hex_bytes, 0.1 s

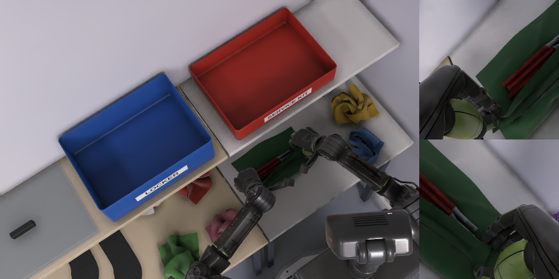R 129 1908 710, 1 100 1, -68 0 73, 32, tips 15 23 125, 22 71 126, 4 70 125, -12 71 122, -28 73 110. L -39 1888 582, -1 100 -1, 40 -1 -92, 0, tips 14 -40 125, 23 -49 125, 5 -47 125, -12 -47 122, -27 -49 109. Base. Camera 1932, -9 92 37, 100 10 0

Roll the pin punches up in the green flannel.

8027FF81E800800800AA4800800800800800800800800800800800800800800800800800800800800800FFF800800800800800800800800800800800800800800800800800800
